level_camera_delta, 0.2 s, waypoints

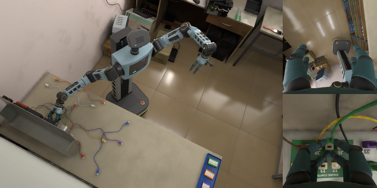R -584 1662 575, -33 52 -79, 92 0 -39, 11, tips 19 -13 129, 19 14 130, -19 6 130, -19 -4 130. L 544 1269 909, 0 100 0, -77 0 -64, 112, tips 19 66 131, 19 -66 131, -19 -66 131, -19 66 131. Base. Camera 1730, 8 89 46, 100 -8 0

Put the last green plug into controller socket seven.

R498495497500500499489t500517492i500472485m500474483r500526482 L500500500
